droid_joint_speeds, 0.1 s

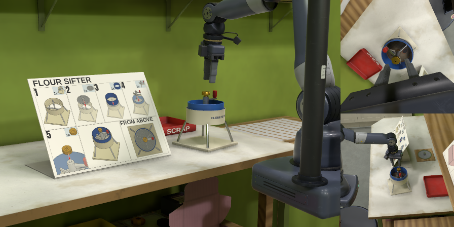R joints -13 20 80 -2 73 114, 498 94 242, 12 0 -99, -98 19 -12, 42. Torso joints 494. Base. Camera -968 1071 408, 86 -48 -16, -49 -87 1

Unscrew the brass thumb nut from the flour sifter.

[0.02, 0.03, 0.02, 0.05, -0.06, 0.26, 0.61, 0.000, 0.000, 0.000, 0.00]
